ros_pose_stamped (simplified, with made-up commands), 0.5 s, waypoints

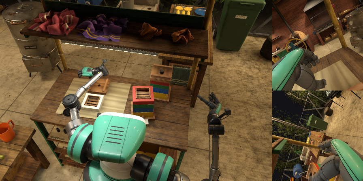R 525 -294 397, 63 77 10, 75 -56 -36, 96, tips 15 -12 123, 21 106 124, 4 106 125, -13 107 122, -28 104 102. L 591 581 160, 11 45 -88, 22 -88 -42, 49, tips 15 -15 125, 21 -78 125, 4 -79 125, -13 -79 121, -27 -81 109. Base. Camera -334 -261 1264, 62 28 -73, 41 -91 0
right_pose: {position: {x: 0.5252, y: -0.2935, z: 0.3967}, orientation: {x: -0.647, y: -0.173, z: -0.600, w: 0.437}}
right_gripper: {position: 0.0960}
right_thumb: {thumb_x: 0.0149, thumb_y: -0.0120, thumb_z: 0.1231}
right_index: {index_x: 0.0211, index_y: 0.1056, index_z: 0.1242}
right_middle: {middle_x: 0.0040, middle_y: 0.1063, middle_z: 0.1253}
right_ring: {ring_x: -0.0125, ring_y: 0.1067, ring_z: 0.1216}
right_little: {little_x: -0.0281, little_y: 0.1044, little_z: 0.1022}
left_pose: {position: {x: 0.5913, y: 0.5809, z: 0.1601}, orientation: {x: -0.966, y: -0.095, z: -0.080, w: 0.227}}
left_gripper: {position: 0.0485}
left_thumb: {thumb_x: 0.0154, thumb_y: -0.0152, thumb_z: 0.1246}
left_index: {index_x: 0.0213, index_y: -0.0785, index_z: 0.1253}
left_middle: {middle_x: 0.0040, middle_y: -0.0790, middle_z: 0.1254}
left_ring: {ring_x: -0.0127, ring_y: -0.0787, ring_z: 0.1212}
left_little: {little_x: -0.0273, little_y: -0.0812, little_z: 0.1089}
base: {forward: 0.0000, left: 0.0000, turn_left: 0.000}

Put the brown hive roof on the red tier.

right_pose: {position: {x: 0.5242, y: -0.2936, z: 0.3972}, orientation: {x: -0.647, y: -0.173, z: -0.601, w: 0.436}}
left_pose: {position: {x: 0.5905, y: 0.5808, z: 0.1609}, orientation: {x: -0.966, y: -0.095, z: -0.080, w: 0.227}}
left_thumb: {thumb_x: 0.0154, thumb_y: -0.0155, thumb_z: 0.1246}
left_index: {index_x: 0.0213, index_y: -0.0782, index_z: 0.1253}
left_middle: {middle_x: 0.0040, middle_y: -0.0786, middle_z: 0.1253}
left_ring: {ring_x: -0.0126, ring_y: -0.0789, ring_z: 0.1213}
left_little: {little_x: -0.0273, little_y: -0.0808, little_z: 0.1089}
base: {forward: 0.0332, left: -0.0850, turn_left: -0.060}
